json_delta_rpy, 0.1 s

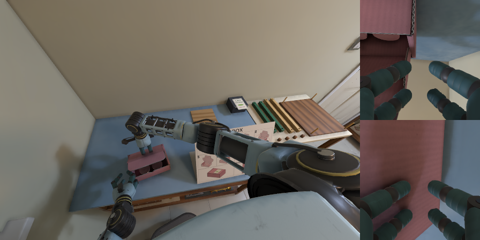R 509 -24 143, 0 0 -100, 100 -9 0, 18, tips 19 -18 131, 19 16 131, -19 17 131, -19 -17 131. L 411 109 132, 84 -7 -53, 6 100 -3, 18, tips 18 17 131, 19 -17 131, -19 -17 131, -19 16 131. Base. Head -26 50. Camera 122 -33 796, 57 -28 -77, -44 -90 0

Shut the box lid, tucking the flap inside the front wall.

{"right": {"position": {"x": 0.3, "y": 0.2, "z": -0.2}, "grip": 0.17}, "left": {"position": {"x": -3.3, "y": 4.7, "z": 3.2}, "rotation": {"roll": 1.6, "pitch": 1.2, "yaw": -2.8}, "grip": 0.15}}
